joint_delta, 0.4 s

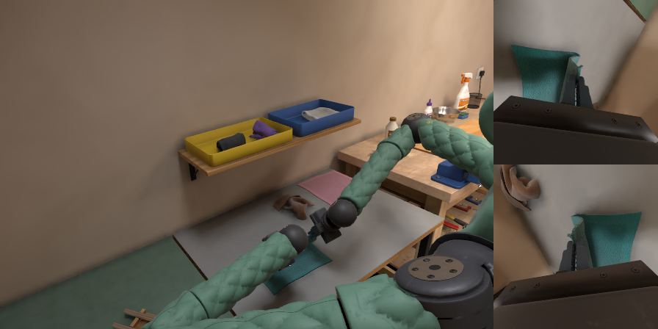R joints 90 33 -112 131 36 -85 20, 630 -39 91, 63 -2 -78, -78 3 -63, 4. L joints 66 54 -87 136 29 -82 -7, 636 169 90, 63 -3 -78, 78 -2 63, 4. Torso joints 654. Camera -49 678 856, 75 -50 -43, -57 -82 -6

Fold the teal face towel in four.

R468484467522396447546499 L455509474526370499537499
